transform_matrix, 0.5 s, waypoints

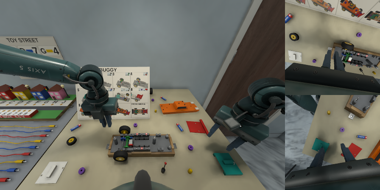R 308 -282 108, 0 9 -100, 78 63 6, 53. L 374 148 117, 0 0 -100, 2 -100 0, 11. Base. Head 0 35. Camera 118 0 441, 82 0 -57, 0 -100 0
right matrix: -0.631 0.775 0.005 0.308 0.772 0.628 0.095 -0.282 0.070 0.064 -0.996 0.108; gripper: 0.053
left matrix: 1.000 0.025 -0.001 0.374 0.025 -1.000 -0.004 0.148 -0.001 0.004 -1.000 0.117; gripper: 0.011
base: 0.000 0.000 0.000
head: 0.001 0.610

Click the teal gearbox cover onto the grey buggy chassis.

right matrix: -0.013 1.000 0.007 0.272 0.988 0.012 0.155 -0.338 0.155 0.009 -0.988 0.067; gripper: 0.027
left matrix: 1.000 0.026 0.000 0.420 0.026 -1.000 0.003 0.258 0.000 -0.003 -1.000 0.130; gripper: 0.025
head: 0.004 0.610
